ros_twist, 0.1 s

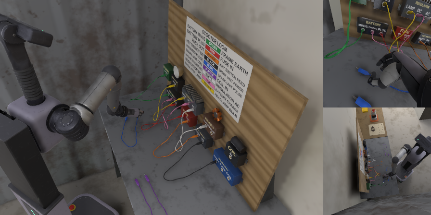R 546 -84 40, 54 23 -81, 48 -87 7, 12, tips 14 22 91, 14 57 91, 5 37 62, -8 34 56. Base. Camera -340 -833 1062, 64 41 -65, 54 -84 0

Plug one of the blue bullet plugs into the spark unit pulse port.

twist: {linear: {x: 0.040, y: 0.010, z: -0.086}, angular: {x: 0.00, y: 0.00, z: 0.00}}
gripper: {position: 0.012}
thumb: {thumb_x: 0.000, thumb_y: 0.000, thumb_z: 0.000}
index: {index_x: 0.000, index_y: 0.000, index_z: 0.000}
middle: {middle_x: 0.000, middle_y: 0.000, middle_z: 0.000}
ring: {ring_x: 0.000, ring_y: 0.000, ring_z: 0.000}
cmd_vel: {linear: {x: 0.000, y: 0.000}, angular: {z: 0.00}}
